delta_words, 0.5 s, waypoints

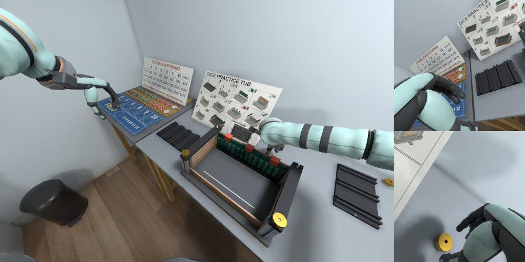R 322 474 370, 0 100 -1, 92 1 39, 28, tips 13 11 105, 13 67 105, 5 37 62. L -256 197 318, 0 100 0, -20 0 -98, 40, tips 13 -13 105, 20 -65 106, 6 -66 106. Base. Camera 519, -2 67 74, 100 3 0

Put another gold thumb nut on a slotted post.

R right 6 down 15 away 3 tipright 1t500501500i500500499m500500500 L right 0 open 1t500500500i500500500 B500500500
